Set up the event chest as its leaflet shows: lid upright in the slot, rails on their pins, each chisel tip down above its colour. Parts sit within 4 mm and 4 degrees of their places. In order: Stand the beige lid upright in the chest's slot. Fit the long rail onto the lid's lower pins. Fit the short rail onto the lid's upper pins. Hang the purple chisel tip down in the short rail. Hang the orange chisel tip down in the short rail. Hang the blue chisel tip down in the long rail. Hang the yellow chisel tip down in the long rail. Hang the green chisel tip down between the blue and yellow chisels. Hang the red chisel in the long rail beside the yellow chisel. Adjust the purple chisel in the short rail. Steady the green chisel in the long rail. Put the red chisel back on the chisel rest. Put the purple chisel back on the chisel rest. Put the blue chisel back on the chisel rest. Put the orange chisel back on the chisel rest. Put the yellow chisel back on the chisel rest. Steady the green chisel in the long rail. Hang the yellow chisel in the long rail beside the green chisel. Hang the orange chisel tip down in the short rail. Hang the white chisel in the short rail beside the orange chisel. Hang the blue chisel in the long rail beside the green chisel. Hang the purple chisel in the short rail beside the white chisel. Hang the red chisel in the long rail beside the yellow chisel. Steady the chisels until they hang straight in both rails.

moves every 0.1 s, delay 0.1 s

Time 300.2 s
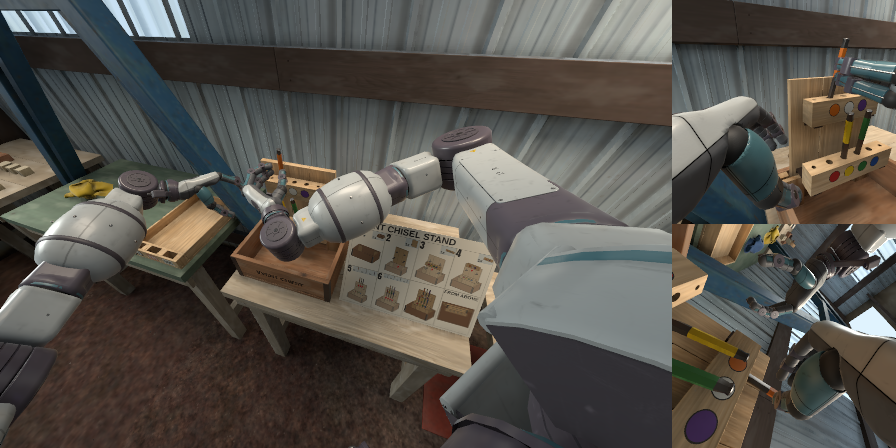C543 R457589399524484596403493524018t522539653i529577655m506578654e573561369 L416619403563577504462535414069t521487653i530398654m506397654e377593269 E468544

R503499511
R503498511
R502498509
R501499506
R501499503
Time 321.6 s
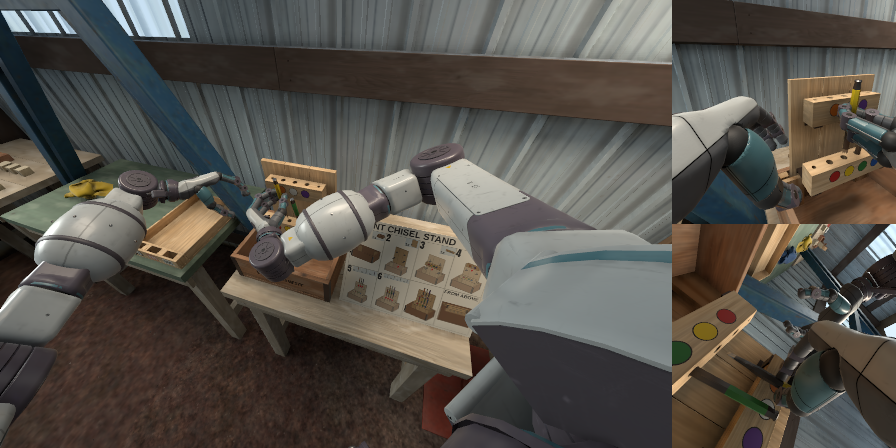C543 R457608395535491593407507536007t522544653i530571654m506571654e562571369 L416619403563577504462535414069t521487653i530398654m506397654e377593269 E468544

hold
hold
hold
R499499497t501512496
R498498493t501511496i500492497
R496496488498499500500t501510497i500493498m500496499e495497501
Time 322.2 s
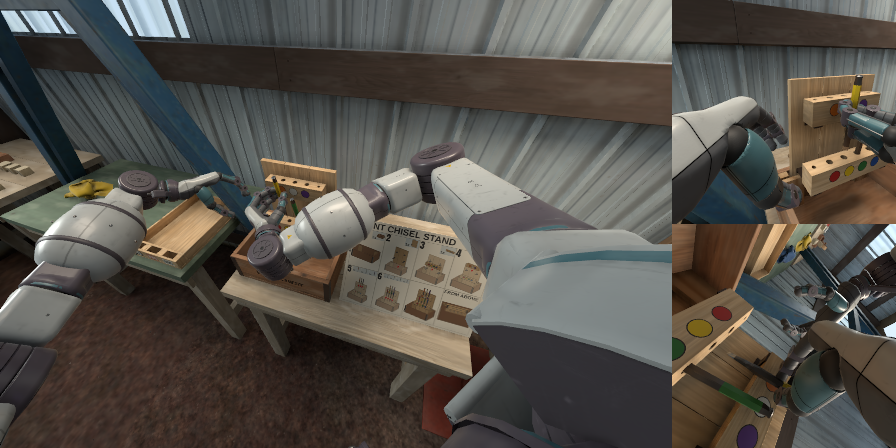C543 R457606395535490593407507536007t522544653i530571654m506571654e562571369 L416619403563577504462535414069t521487653i530398654m506397654e377593269 E468544

R496494485495498501500
R497490484490497502500t500510497
R500488486485496503500
R505483492480495505500i499494498
R510479498476494506500t500509497e538477499
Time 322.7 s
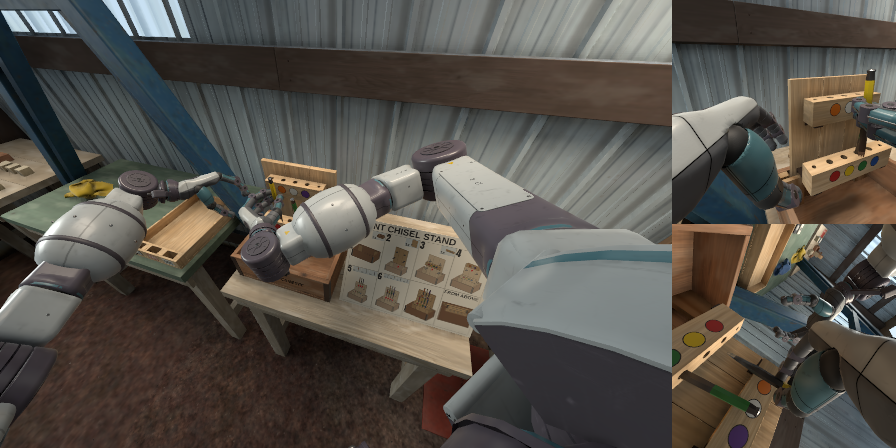C543 R455603388531503595405509531007t522543653i530571655m506571655e563568369 L416620403563577504462535414069t521487653i530398654m506397654e377593269 E468544

R517473504473495507500e549470496
R524467509473496508500e556467492
R532462514473498508500e562466486
R538461518473499507500e565467481
R544460521474500507500e565469476
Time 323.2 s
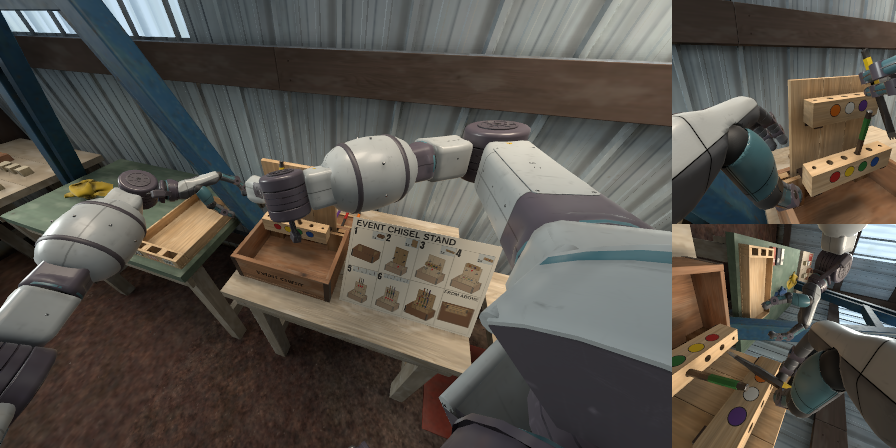C543 R464592389521547586402508520008t522543653i530571655m506570655e587555366 L416620403563577504462535414069t521487653i530398654m506397654e377593269 E468544

R549463523475501507500e563474471
R554471526476502506500e559481469
R556476528478502505500e552485468
R557488530479502504500
R556495533481503504500
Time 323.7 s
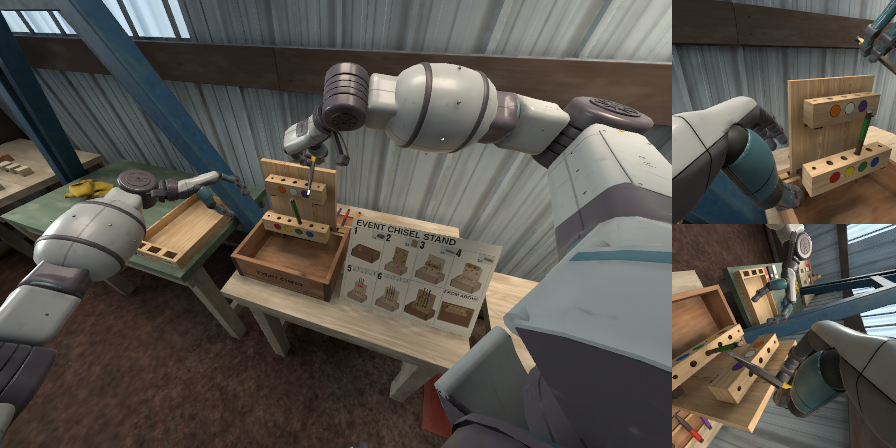C543 R488577399515580558402505518008t522543653i530571655m506570655e617543352 L416619403563577504462535414069t521487653i530398654m506397654e377593269 E468544

R554505535482503504500
R551516536484503503500
R546524537486502502500
R542531536487502502500
R537538534489503502500
